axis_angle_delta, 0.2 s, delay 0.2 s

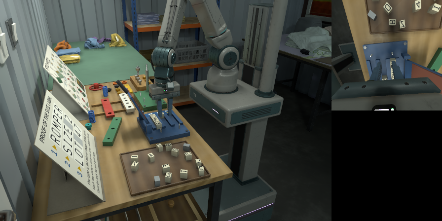R 422 147 97, 0 0 -100, 100 -6 0, 29. Base. Camera 760 981 569, -34 -82 -46, -92 39 -1

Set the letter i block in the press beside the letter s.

position: 6.6 8.9 -0.1; rotation: 0.07 -0.02 -1.00 7.2
base: 0.0 0.0 0.0
